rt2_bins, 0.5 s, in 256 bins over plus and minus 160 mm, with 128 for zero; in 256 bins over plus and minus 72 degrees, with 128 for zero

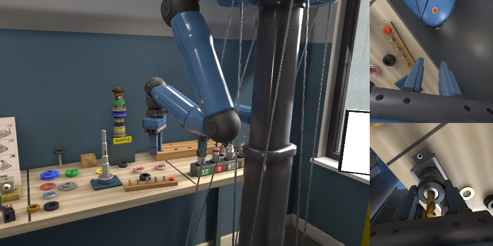R 295 -85 105, 0 0 -100, 86 -52 0, 49. L 205 223 203, 0 1 -100, -59 81 0, 30. Base. Camera -647 768 548, 76 -60 -24, -62 -79 2

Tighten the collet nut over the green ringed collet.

0 128 128 128 128 128 112 82 128 128 128 128 128 128 173 128 128 128
